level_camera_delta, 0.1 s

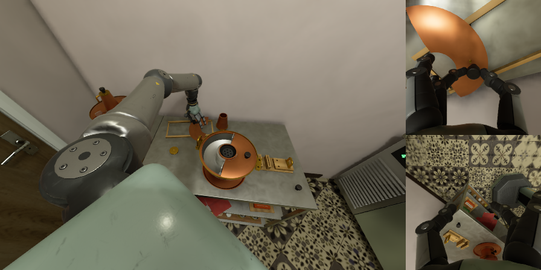R 594 514 -13, 0 100 1, -72 0 -69, 66, tips 0 -42 145, 23 103 129, 0 41 147, -23 102 130. L -65 653 702, 1 100 0, -86 0 51, 21, tips 0 21 144, 23 -77 145, 0 -18 146, -23 -78 145. Base. Head 43 49. Camera 729, 0 75 66, 100 0 0

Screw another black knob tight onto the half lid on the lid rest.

R500500500500500500501t500499500i500499500m500501500r500500500 L501501499500500500486t500486494i500500500m500521492r500500500 B500500500
